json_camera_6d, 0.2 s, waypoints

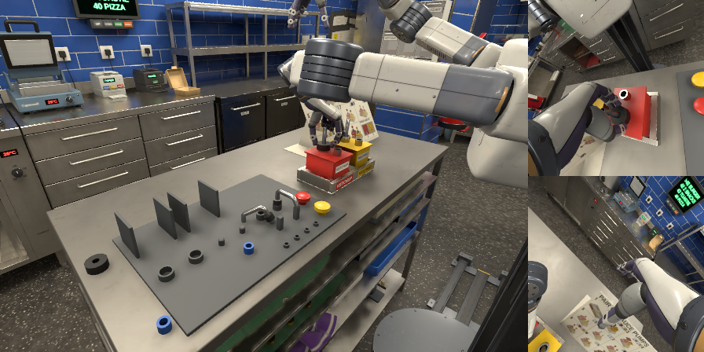R 136 -466 870, 0 89 45, -86 -23 46, 96, tips 15 -12 123, 21 106 124, 4 106 125, -13 107 122, -28 104 102. L 179 -101 843, -1 89 46, -98 -11 18, 33, tips 16 -23 124, 23 -71 125, 6 -71 125, -10 -42 56, -22 -41 51. Base. Camera 421, 0 -89 -45
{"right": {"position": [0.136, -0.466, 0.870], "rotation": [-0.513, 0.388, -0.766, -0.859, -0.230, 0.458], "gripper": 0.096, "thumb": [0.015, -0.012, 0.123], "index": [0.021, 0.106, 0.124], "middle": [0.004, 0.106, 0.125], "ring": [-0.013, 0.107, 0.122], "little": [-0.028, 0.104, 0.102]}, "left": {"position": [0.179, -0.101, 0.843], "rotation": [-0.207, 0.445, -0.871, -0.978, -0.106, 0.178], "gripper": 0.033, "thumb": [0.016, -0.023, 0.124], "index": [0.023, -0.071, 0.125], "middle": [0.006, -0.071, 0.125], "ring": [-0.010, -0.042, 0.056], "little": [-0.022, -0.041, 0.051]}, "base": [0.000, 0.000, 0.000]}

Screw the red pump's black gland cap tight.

{"right": {"position": [0.136, -0.466, 0.870], "rotation": [-0.512, 0.388, -0.766, -0.859, -0.230, 0.458], "gripper": 0.096, "thumb": [0.015, -0.012, 0.123], "index": [0.021, 0.106, 0.124], "middle": [0.004, 0.106, 0.125], "ring": [-0.013, 0.107, 0.122], "little": [-0.028, 0.104, 0.102]}, "left": {"position": [0.180, -0.100, 0.843], "rotation": [-0.642, 0.348, -0.683, -0.767, -0.294, 0.571], "gripper": 0.020, "thumb": [0.018, -0.046, 0.118], "index": [0.022, -0.060, 0.123], "middle": [0.006, -0.062, 0.122], "ring": [-0.011, -0.044, 0.055], "little": [-0.021, -0.041, 0.051]}, "base": [0.000, 0.001, 0.000]}
